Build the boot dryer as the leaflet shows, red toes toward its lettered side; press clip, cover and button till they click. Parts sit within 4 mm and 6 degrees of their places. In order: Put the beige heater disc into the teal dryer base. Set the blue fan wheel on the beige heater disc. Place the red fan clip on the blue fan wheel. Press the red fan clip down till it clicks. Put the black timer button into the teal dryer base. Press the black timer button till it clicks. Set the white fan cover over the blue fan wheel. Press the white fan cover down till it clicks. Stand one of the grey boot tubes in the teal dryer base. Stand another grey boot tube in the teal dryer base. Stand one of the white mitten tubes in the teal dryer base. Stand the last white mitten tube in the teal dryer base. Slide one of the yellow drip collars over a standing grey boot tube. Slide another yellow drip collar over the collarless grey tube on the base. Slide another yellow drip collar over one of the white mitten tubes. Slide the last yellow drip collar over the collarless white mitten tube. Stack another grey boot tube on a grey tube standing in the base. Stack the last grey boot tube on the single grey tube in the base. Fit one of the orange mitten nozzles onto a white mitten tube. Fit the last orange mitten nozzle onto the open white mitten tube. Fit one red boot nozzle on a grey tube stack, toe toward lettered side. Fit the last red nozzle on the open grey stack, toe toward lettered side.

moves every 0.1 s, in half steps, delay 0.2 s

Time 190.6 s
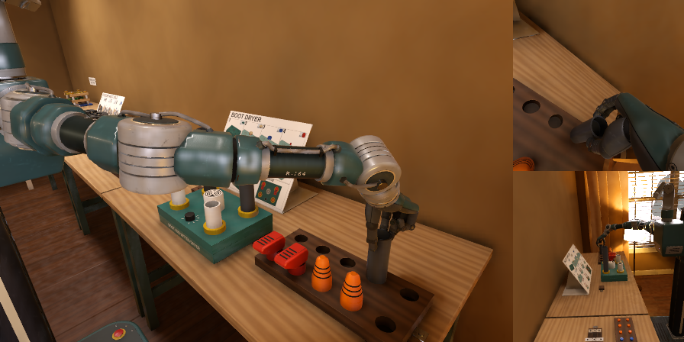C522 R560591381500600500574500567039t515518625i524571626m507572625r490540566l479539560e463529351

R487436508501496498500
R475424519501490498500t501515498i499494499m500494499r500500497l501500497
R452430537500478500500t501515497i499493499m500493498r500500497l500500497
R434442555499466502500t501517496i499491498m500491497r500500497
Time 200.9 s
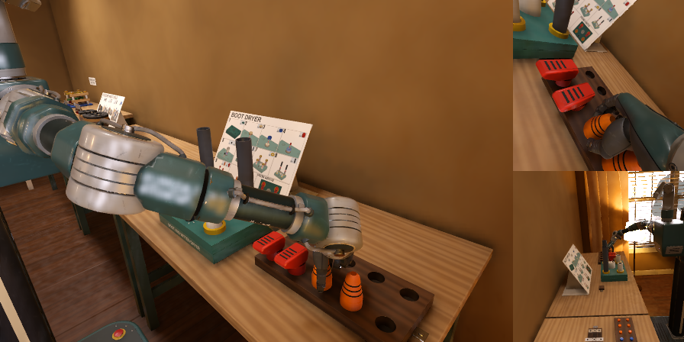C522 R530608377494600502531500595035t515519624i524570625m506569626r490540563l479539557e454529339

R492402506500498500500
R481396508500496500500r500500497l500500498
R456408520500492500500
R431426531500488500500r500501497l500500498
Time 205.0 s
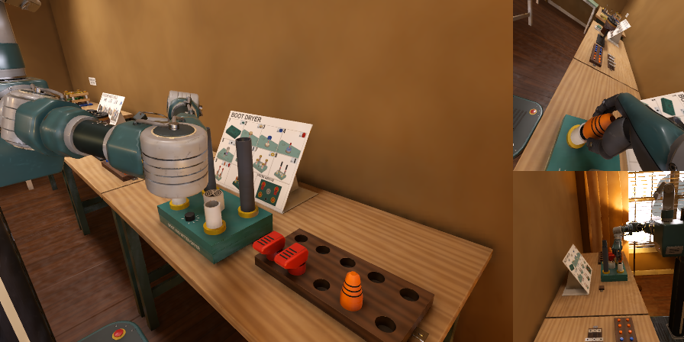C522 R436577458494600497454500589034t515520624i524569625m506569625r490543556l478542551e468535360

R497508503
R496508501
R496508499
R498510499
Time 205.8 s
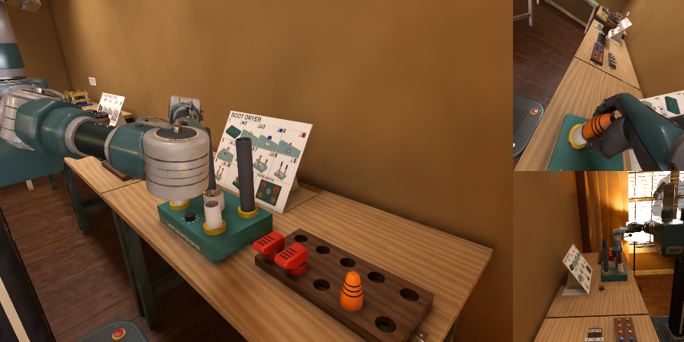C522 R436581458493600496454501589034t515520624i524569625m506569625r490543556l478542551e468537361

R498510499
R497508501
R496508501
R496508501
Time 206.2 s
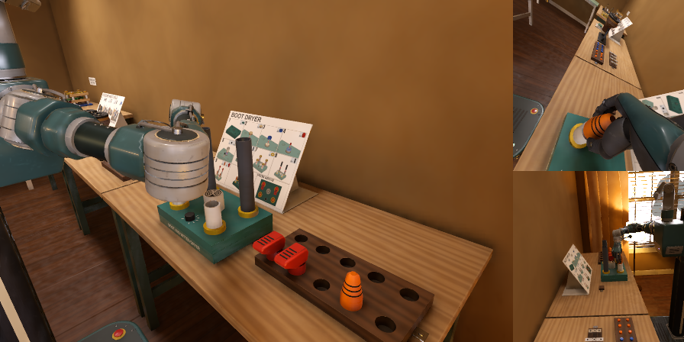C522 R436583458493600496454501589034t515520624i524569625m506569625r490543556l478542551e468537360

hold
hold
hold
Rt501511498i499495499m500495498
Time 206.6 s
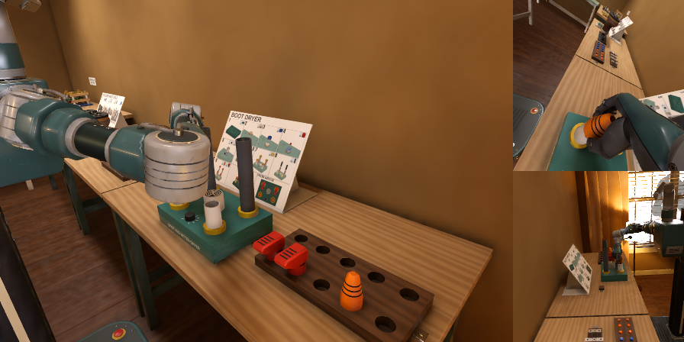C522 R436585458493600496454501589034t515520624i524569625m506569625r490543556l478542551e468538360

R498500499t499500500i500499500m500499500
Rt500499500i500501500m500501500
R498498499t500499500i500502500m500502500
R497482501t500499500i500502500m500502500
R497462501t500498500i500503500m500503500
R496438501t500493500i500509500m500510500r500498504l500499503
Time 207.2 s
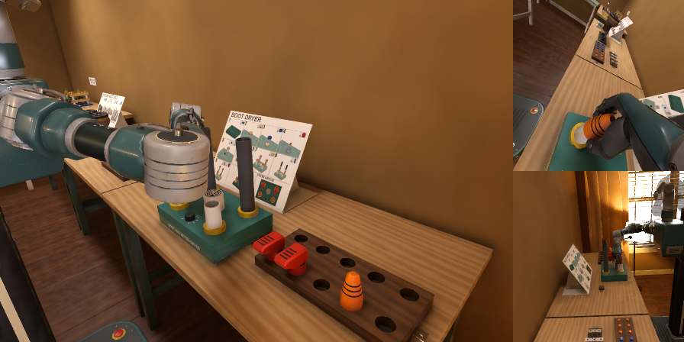C522 R436583458493600496454501589039t515517624i524572625m506571626r490543556l478542551e468537360

R496420499t500488500i500514500m500515500
R499408496500502500500t500489500i500513500m500514500r500498507l501498506
R507406485500504500500t500495500r500500504
R526432458500510500500r500500504l500500503
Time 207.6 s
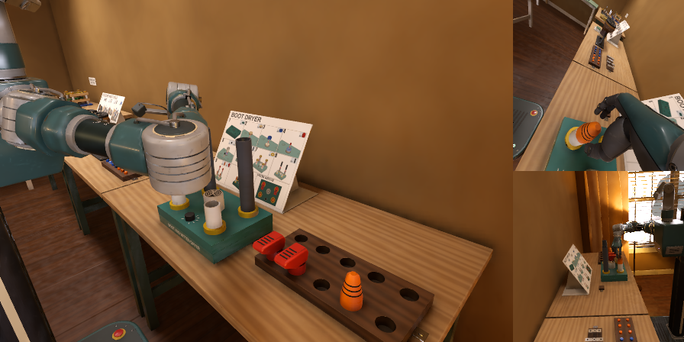C522 R436570458494600496454501589060t515508625i524583626m506583626r490541559l478540554e468534361

R543466430500518500500l500500502
R553494414500522500500r500500502
R555512413500522500500
R556522415498522499500r500499501l501500501
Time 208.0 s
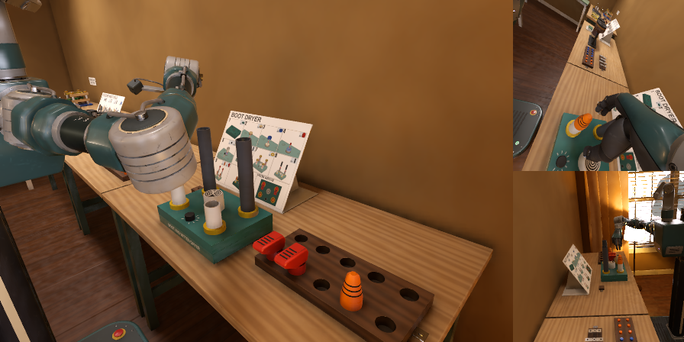C522 R443558447493600497463500593068t515505625i524588626m506589626r490541564l478539558e464528351

R556524417498522499500r500499501
R556522417500522500500
R558522416500522500500e423476446
R562522417498522499500
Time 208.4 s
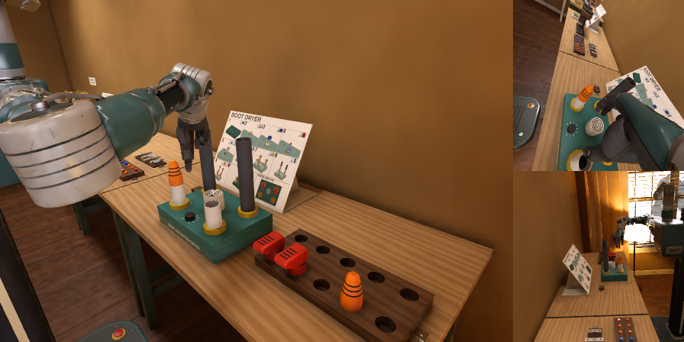C522 R457563426493600498481500598068t515505625i524588626m506589626r490540566l479539559e441519327

R565522422498522499500
R568522425500522500500
R572522426501522498500
R575522429498522499500
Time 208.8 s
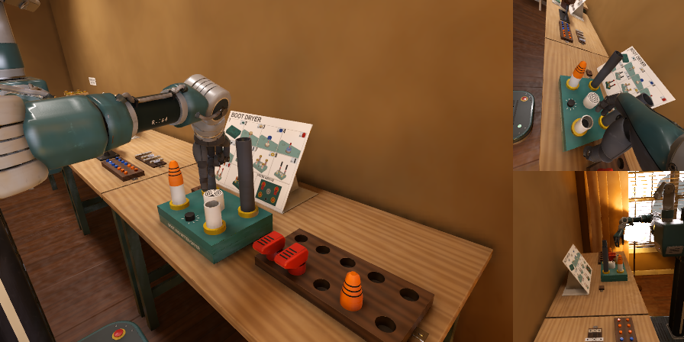C522 R472568409492600500498500600068t515505625i524588626m506589626r490540566l479539559e430516321

R576522434498522499500
R579522437500522500500
R582522440499522497500
R583522444499520497500
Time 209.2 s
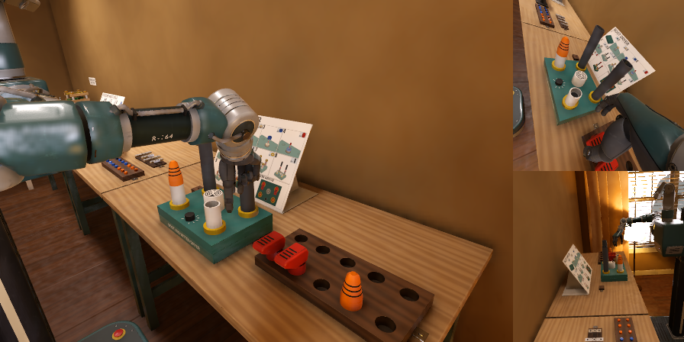C522 R489573394492600501515500599068t515505625i524588626m506589626r490540566l479539559e428515320

R586520448500520500500
R588520448500522500500
R589520451499522497500
R589518453499522497500
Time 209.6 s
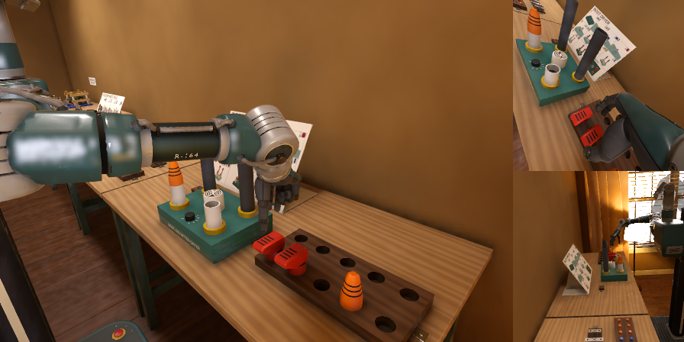C522 R508578381492600502530500595068t515505625i524588626m506589626r490540566l479539559e434518323

R589520453499520497500
R584520455499520497500
R578522458500520500500
R566522464500516500500
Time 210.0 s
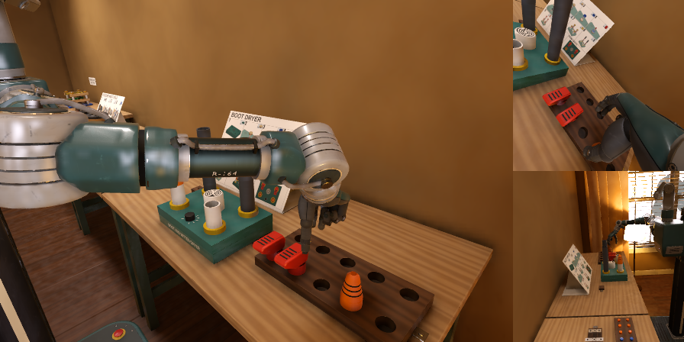C522 R526582372493600503543500590068t515505625i524588626m506589626r490540566l479539559e442521327

R550524474499512497500
R533524483499508497500
R518520491499504497500
R506512495
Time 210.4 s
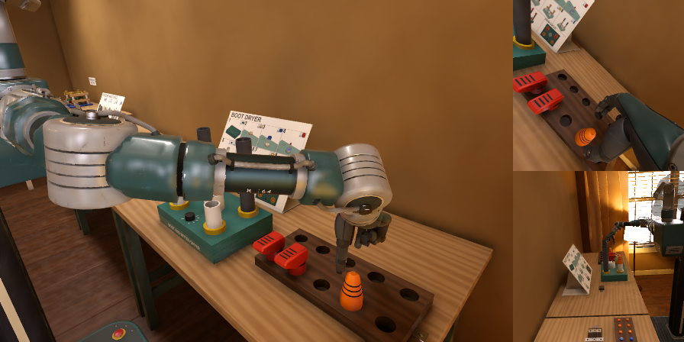C522 R539587365494600504553500585068t515505625i524588626m506589626r490540566l479539559e451525335

hold
hold
hold
hold
hold
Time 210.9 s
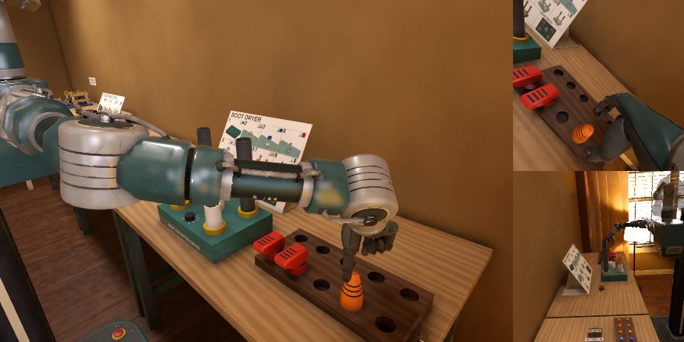C522 R541590364494600504554500584068t515505625i524588626m506589626r490540566l479539559e453527337

R495496503
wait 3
R499514502t500504500i500496500m500495500
R501534503
R501556504t500504500i500496500m500495500
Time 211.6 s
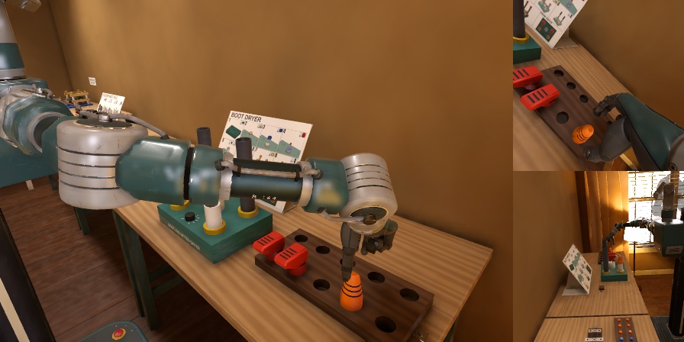C522 R541590364494600504554500584068t515505625i524588626m506589626r490540566l479539559e453527337

R499566502500502500500t500504500i500495500m500495500
R497566501t500504500m500495500
R496558501t500504500i500495500m500494500
R496544501t500504500i500495500m500494500
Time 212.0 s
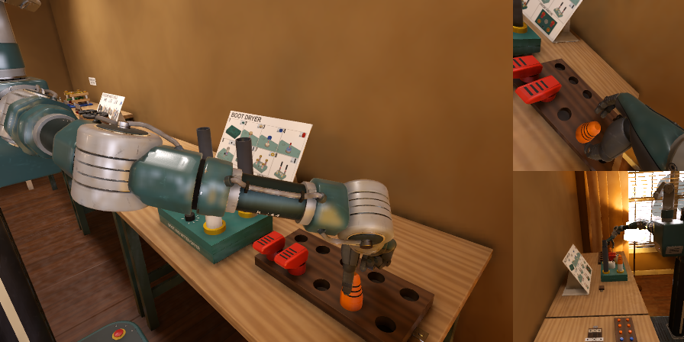C522 R542601364494600504554500584058t515510625i524583626m506582626r490540566l479539559e456530340

R496530501t500504500i500495500m500494500
R497514503t500504500i500494500m500494500
R497502501t500504500i500494500m500494500
Rt500504500i500494500m500494500
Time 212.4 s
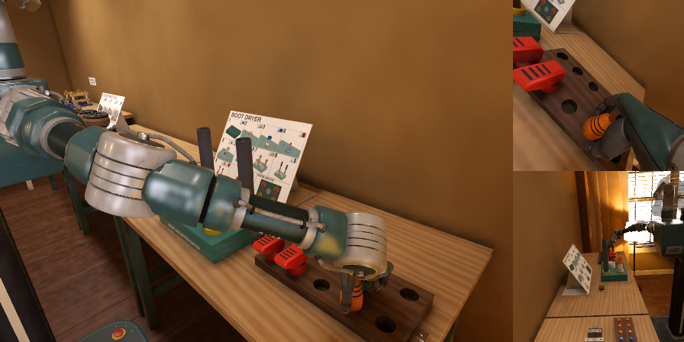C522 R542611364494600504554500584046t515515625i524576626m506575626r490540566l479539559e458534343

Rt500505500i500494500m500497500
R496498501t500502500i500498500m500498499
R496496501t500509499i499496499m500495498r500500499l500500499
R496480499t501516497i499493498m500491497r500500497l500500497
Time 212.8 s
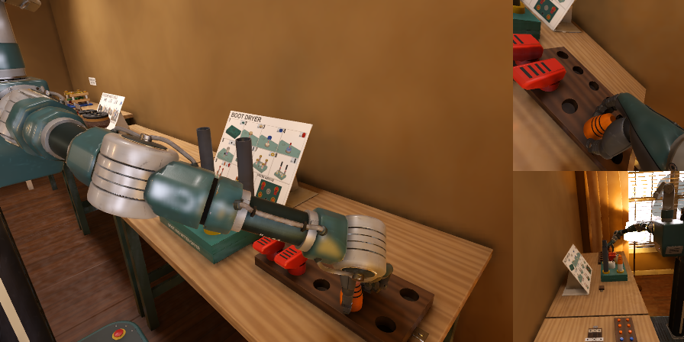C522 R542612364494600504554500584037t515518625i524570626m506570626r490540566l479539559e458534344

R496460499t501515497m500492497
R496436501t501516497i499492498m500491497r500500497l501500497
R489422507500496500500r500500497
R470420522500488500500l501501498
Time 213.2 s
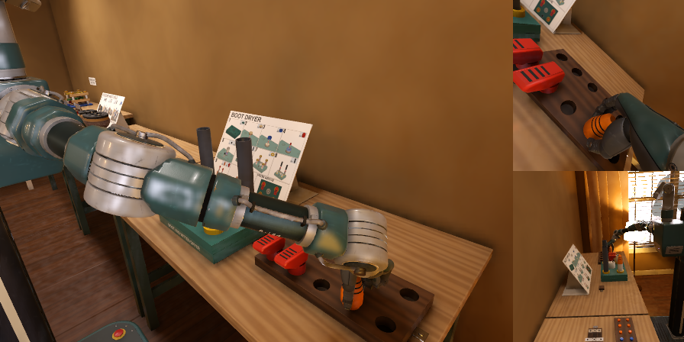C522 R542608364494600504554500584035t515519625i524569626m506569626r490540563l479539557e457533342

R448428538500480500500r500500497l500500498
R431444552502474501500
R422462561502470501500t502518496i499491498m500490497r500501497l500500498
R419472564500468500500t502520496i498490498m500489497l500501498e474488475
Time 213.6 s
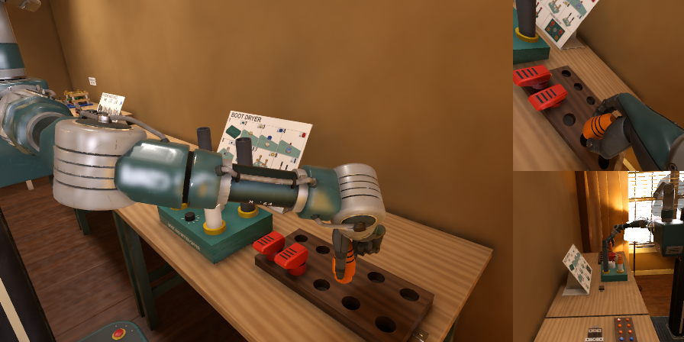C522 R536592368494600503547500588035t515519625i524569625m506569625r490540560l479540554e451526335

R417478564499468502500t502522494i498489497m500489496e478496478
R416478566501466503500t502522495r499501499l500501499
R416478566502466501500l500501499
R417480564500468500500r500501499
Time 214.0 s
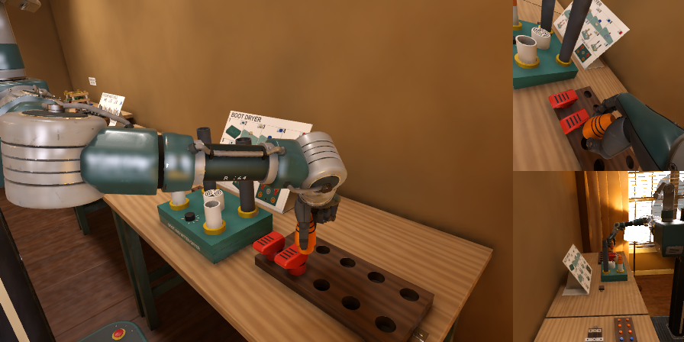C522 R519586382493600501526501597034t515519625i524569626m506569626r490541557l479540552e444522329

R417478564500468500500
R417478564501466503500
R417478564501466503500
R418478566500468500500
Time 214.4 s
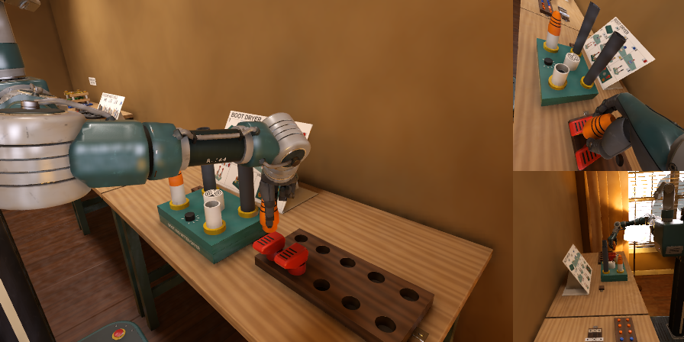C522 R502581396494600500501500600034t515519625i524569625m506568625r490542556l478541551e441521327

R417478564500468500500t501519496i499491498m500491497r499501499
R420480561502468501500t501516497i499492499m500492498
R425484558502470501500
R436490551499474502500t501518496i499491498m500491497
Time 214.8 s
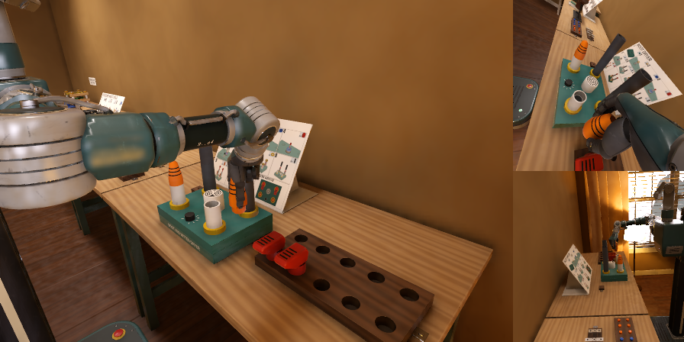C522 R484577409494600498476501597034t515519625i524569625m506568626r490542556l478541551e442521328

R447498542499480502500t501516497i499492498
R462508528500486500500
R476514517500492500500
R487510508502496501500
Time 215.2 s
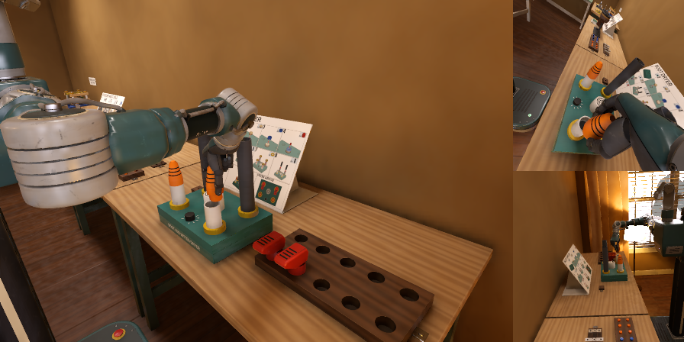C522 R469575421494600497457500590035t515519625i524569626m506569626r490543556l478541551e447523332

R495504503
hold
hold
hold
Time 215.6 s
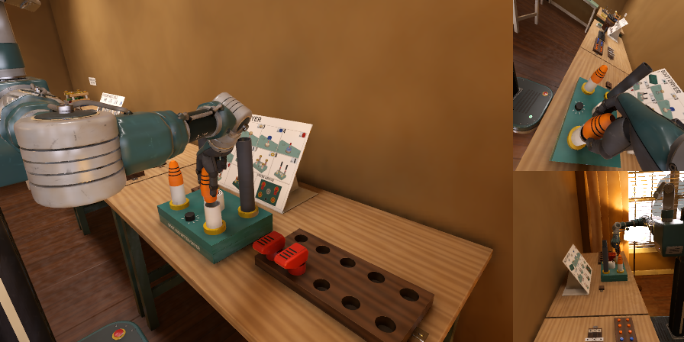C522 R467577422494600497454500589035t515519625i524569626m506569626r490543556l478541551e448523332

hold
R498498499
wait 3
R499500502
R501504504497500501500
R500506506
R497508503
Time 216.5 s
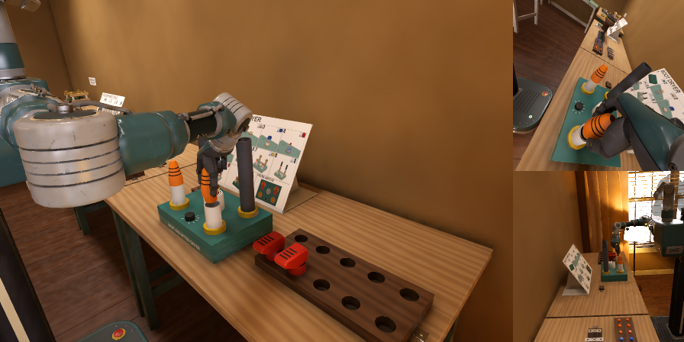C522 R467577422494600497454500589035t515519625i524569626m506569626r490543556l478541551e448523332

R496510501
R496510501
R497508501
R498508499
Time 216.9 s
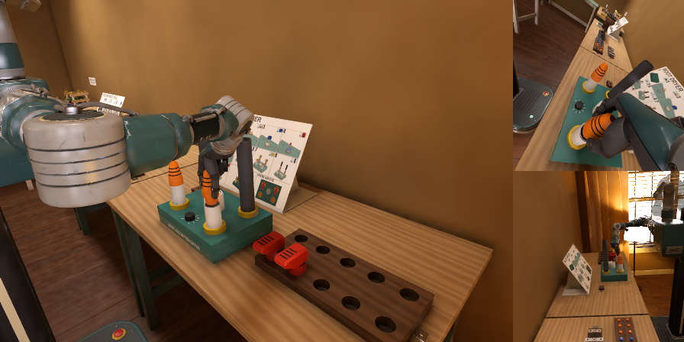C522 R468579423493600496454500589035t515519625i524569626m506569626r490543556l478541551e449524333

R498510499
R498510499
R497510501
R497508501
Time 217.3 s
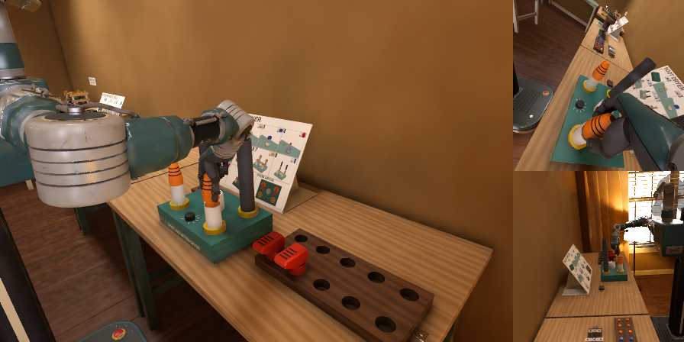C522 R468581423493600496454500589035t515519625i524569626m506569626r490543556l478541551e449524333

R497508501
R497508501
R498506499
hold
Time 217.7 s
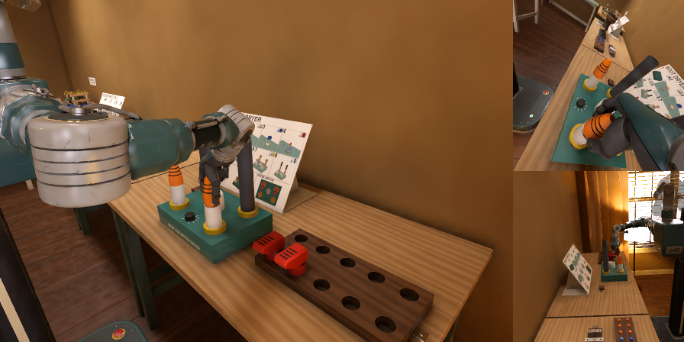C522 R468584423493600496454500589035t515519625i524569626m506569626r490543556l478541551e449524334

R496500499
hold
hold
R497500501t501508499i499496499m500496499
Rt499500500i500499500m500499500
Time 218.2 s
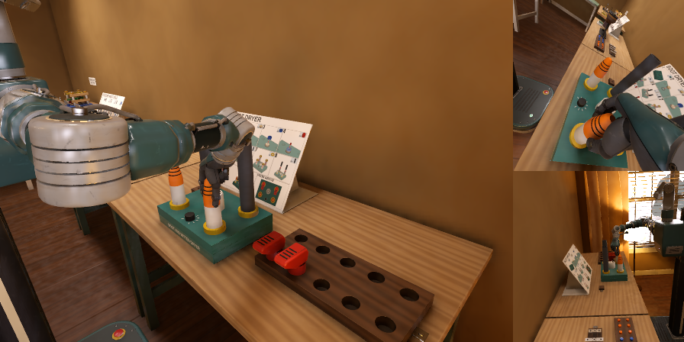C522 R468585423493600496454500589035t515519625i524569626m506569626r490543556l478541551e449524334

R497500501t500499500i500501500m500501500
R497496501t500499500i500502500m500502500
R498482499t500499500i500503500m500503500
R498462499t500498500i500503500m500503500
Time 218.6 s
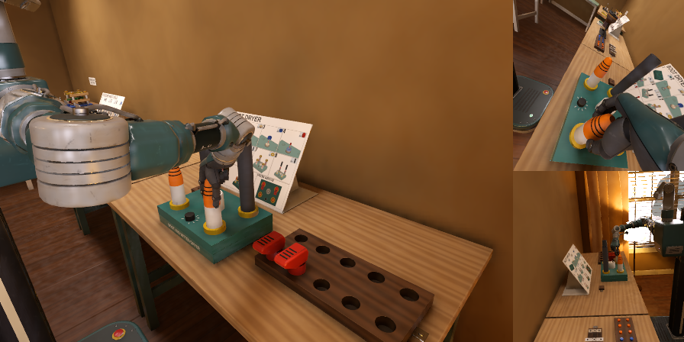C522 R468585423493600496454500589038t515517625i524570626m506570626r490543556l478541551e449524334

R496438501t500493499i500509499m500509499r500499504l500500502
R496420499t500492499i499511499m500511499l500499503
R503406497t500496500r500498507l501498506
R515408492501496498500
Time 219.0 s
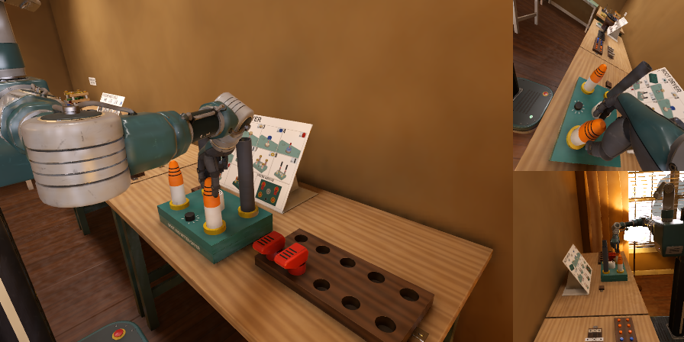C522 R468575423493600496454500589050t515512624i524577625m506577626r490542558l478541552e449524333

R541454475501490498500t500501500i500501500r500500503l500500503
R568506459503484497500t500501500r500500502l500500502
R578540452503482497500r500500502
R577554451501482496500
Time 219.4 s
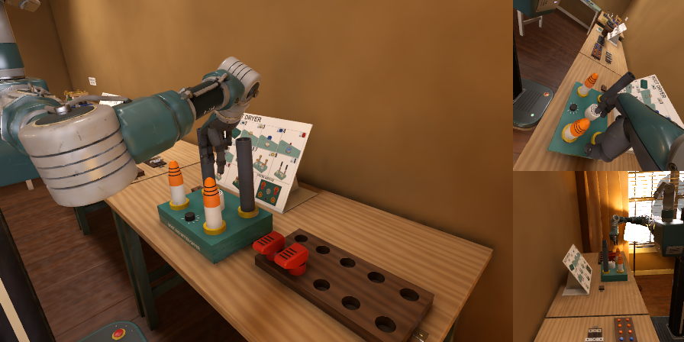C522 R477562418495600497448500586058t515511624i524583625m506583625r490541564l478540558e450523334

R573558454502484494500r500500501l501500501
R571560455502484494500r500500501
R565562460502484494500
R557564466501486496500
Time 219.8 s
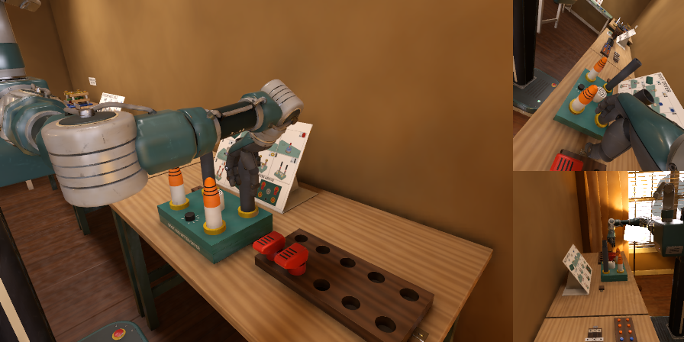C522 R492573409497600499439499579058t515511624i524583625m506583625r490540565l479539559e452525336

R540562475501490496500
R524556485e514510515
R509544492501498498500e511506512
R501532498e508506509
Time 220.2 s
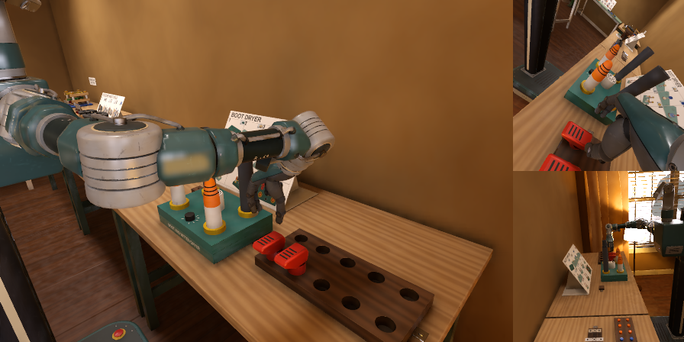C522 R503587402499600500432500574058t515511624i524583625m506583625r490540566l479539559e457529341

R498518499e503502503
hold
hold
hold
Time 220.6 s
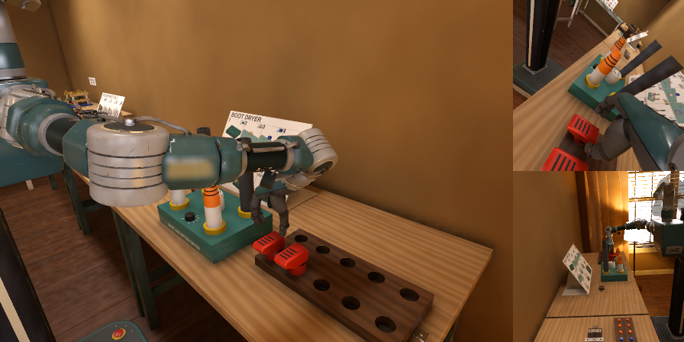C522 R504593401500600500432500573058t515511624i524583625m506583625r490540566l479539559e458529343

R497510501t500503500i500497500m500497500
R497524501498502499500t500505500i500495500m500495500
R497536501t500505500i500495500m500495500
R497540501t500504500i500495500m500495500
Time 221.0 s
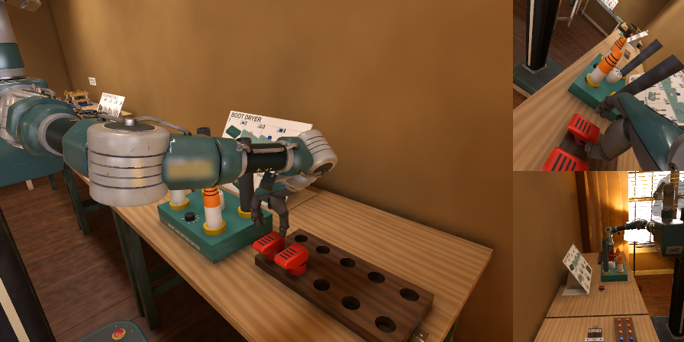C522 R504595402500600500432500573055t515512624i524582625m506582625r490540566l479539559e458529343

R497534501t500504500i500495500m500495500
R498524499t500504500i500496500m500495500
R496512499t500504500i500496500m500495500
Rt500504500i500496500m500495500
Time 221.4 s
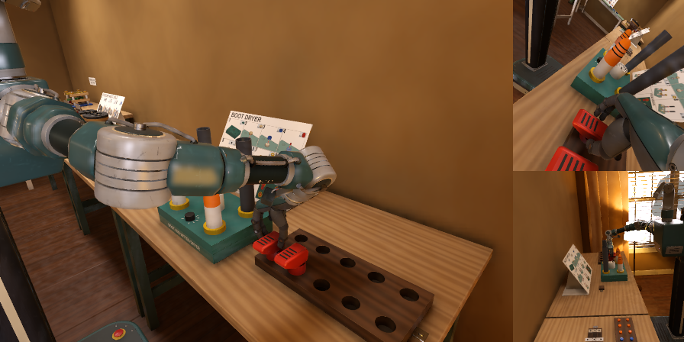C522 R504603402500600499432500574041t515518624i524574625m506574625r490540566l479539559e459532345

Rt500504500i500496500m500495500
Rt500504500i500496500m500495500
Rt500499500i500496500m500500499
R498494499t500504499i500499500m500498499
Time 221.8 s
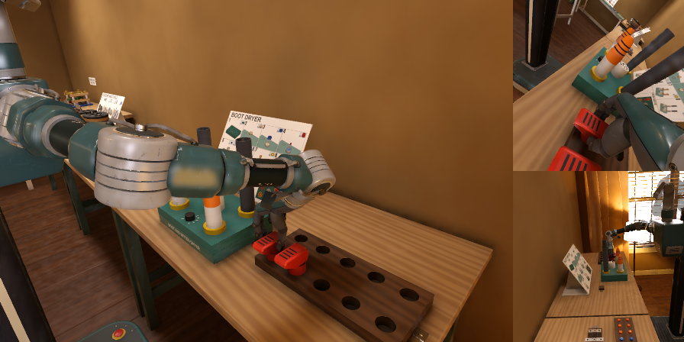C522 R504604402500600500432500574034t515521625i524570625m506570626r490540566l479539559e459532345

R498480499t501512497i499497499m500494498r500500498l500500499
R497462501t501520495i499494498m500491497r500500497l500500497
R497438501t501520495i499491498m499490497
R496420501m499489497r500500497l501501497
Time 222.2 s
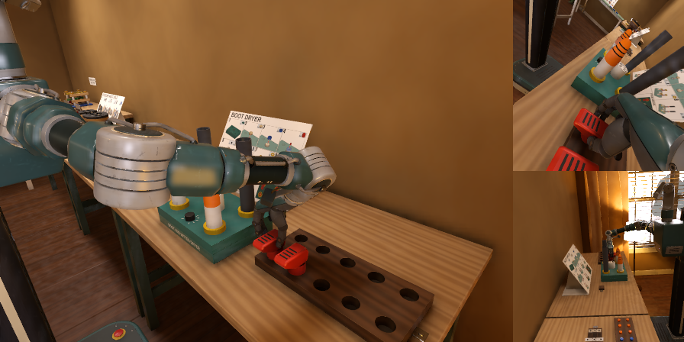C522 R504601402500600500432500574032t515523624i523570625m507569625r490541565l479539559e459531344

R497406501r500500497
R496398501l501501498
R487396506r500501497l500500498
R476398515
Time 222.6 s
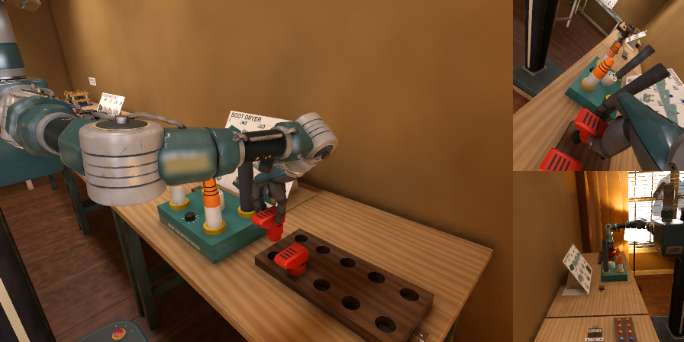C522 R504581402500600500432500574031t515523624i523569625m506569625r490540561l479540555e457528342

R460408525r500501497l500500498
R447418534
R434430542
R425442550r500501498l500501499
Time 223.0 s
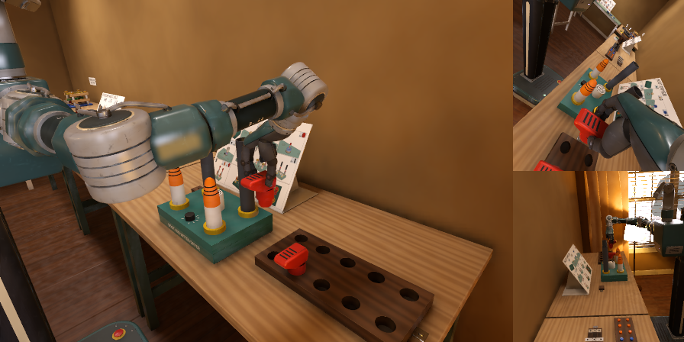C522 R498563406500600500432501574031t515523624i523569625m506569625r490541558l479540553e456526341

R421454557
R420460561
R424462566
R431462572e521498526
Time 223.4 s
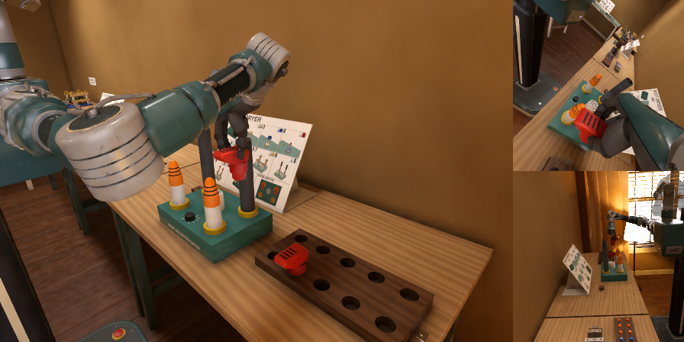C522 R483551417500600499433501574031t515523624i523569625m506569625r490542556l478541551e455525340

R439464579
R446464584
R453464588
R459464590
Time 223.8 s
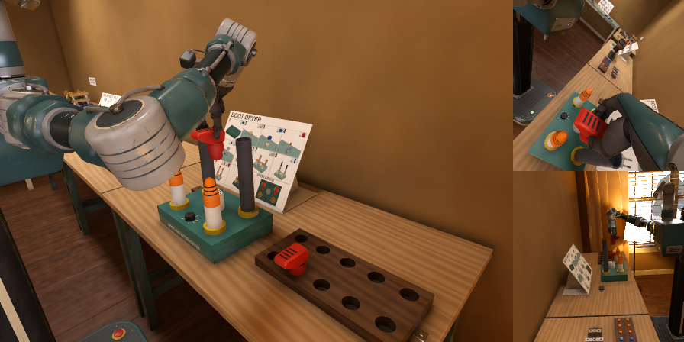C522 R469543433500600499432501574031t515523624i523569625m506569625r490542556l478541551e460524346

R466466592
R472466594
R475468593
R476474589e517460573
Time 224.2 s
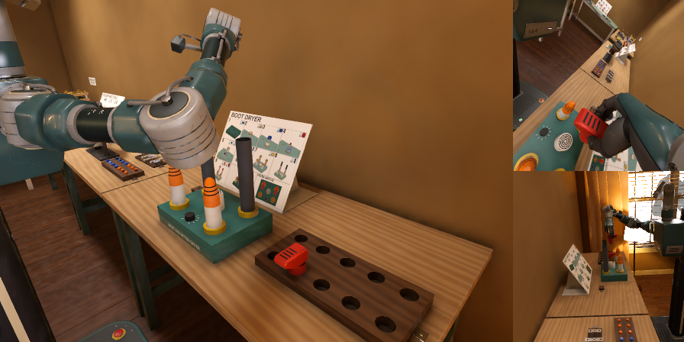C522 R461535455500600499432500574031t515523624i523569625m506569625r490542556l478541551e472524369

R478480575
R481488559
R486502544
R493512527
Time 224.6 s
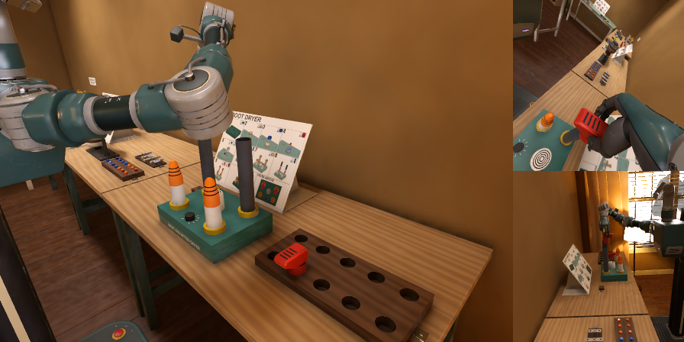C522 R457531471500600499432500574031t515523624i523569625m506569625r490542556l478541551e475518382

R494510511
hold
hold
hold
